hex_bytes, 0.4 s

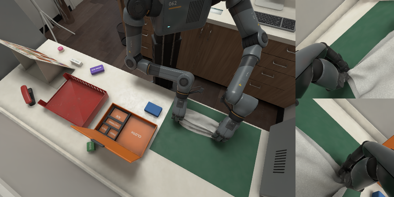R 139 769 266, -1 100 -9, -29 -9 -95, 0, tips 16 47 119, 24 52 124, 6 56 125, -13 48 121. L 323 770 167, -6 99 -8, 56 10 83, 0, tips 17 -50 119, 25 -61 125, 6 -54 123, -13 -52 121. Base. Camera 800, -5 89 45, 100 5 0

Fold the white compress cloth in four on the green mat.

7FB89787C83080D800FFF7DE6D58A68128DD85B8008858337FB84F8067E37718747B8800804FFF7CE9398A581274D85C80078F8367FB7B1800800800800
